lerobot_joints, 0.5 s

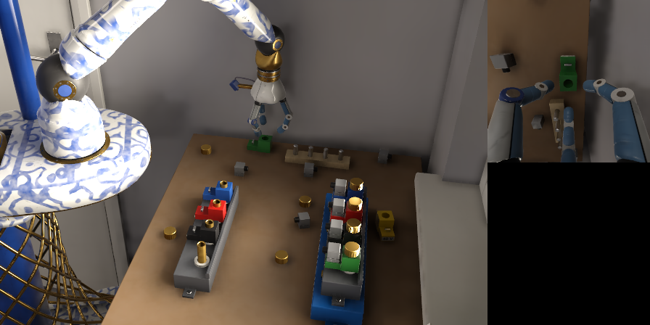R joints -10 44 10 94 -10 42 -14, 540 151 894, 0 0 -100, 78 63 0, 53, tips 0 -34 146, 30 17 146, -30 17 146. Torso joints 586. Base. Camera 301 -1218 1758, 10 81 -58, 99 -13 0
{"j1.pos": -10.5, "j2.pos": 44.5, "j3.pos": 9.6, "j4.pos": 94.2, "j5.pos": -9.7, "j6.pos": 42.2, "j7.pos": -14.3, "grip.pos": 37, "thumb_x.pos": 0.0, "thumb_y.pos": -34.5, "thumb_z.pos": 146.3, "index_x.pos": 29.5, "index_y.pos": 17.0, "index_z.pos": 146.3, "middle_x.pos": -30.2, "middle_y.pos": 17.2, "middle_z.pos": 146.5, "t1.pos": 585.7, "forward.pos": 0.0, "left.pos": 0.0, "turn_left.pos": 0.0}

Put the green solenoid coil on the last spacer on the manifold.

{"j1.pos": -10.8, "j2.pos": 47.0, "j3.pos": 9.2, "j4.pos": 94.3, "j5.pos": -10.3, "j6.pos": 39.5, "j7.pos": -14.3, "grip.pos": 37, "thumb_x.pos": 0.0, "thumb_y.pos": -34.5, "thumb_z.pos": 146.3, "index_x.pos": 29.0, "index_y.pos": 16.3, "index_z.pos": 146.3, "middle_x.pos": -30.3, "middle_y.pos": 17.3, "middle_z.pos": 146.4, "t1.pos": 585.6, "forward.pos": -0.1, "left.pos": 0.1, "turn_left.pos": 0.0}
